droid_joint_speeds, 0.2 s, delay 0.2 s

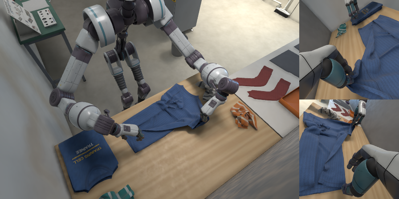R joints 41 51 -10 108 79 -82 -36, 630 -343 945, 1 -1 -100, 50 87 0, 51, tips 21 22 153, 30 93 155, 6 93 155. L joints 65 21 -24 86 64 -93 -50, 777 109 943, 5 1 -100, -17 99 0, 0, tips 21 -47 154, 29 -65 155, 5 -61 155. Torso joints 490. Base. Camera 1043 -495 1971, -46 32 -83, 57 82 0

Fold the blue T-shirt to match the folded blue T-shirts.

[0.00, 0.00, 0.00, 0.00, 0.00, 0.00, 0.00, 0.57, 0.000, 0.000, 0.000, 0.000, 0.000, 0.000, 0.000, 0.000, 0.000, 0.12, -0.08, -0.07, -0.42, -0.03, 0.12, -0.33, 1.00, 0.000, 0.000, 0.000, 0.000, 0.000, 0.000, 0.000, 0.000, 0.000, 0.000, 0.000, 0.000, 0.00]
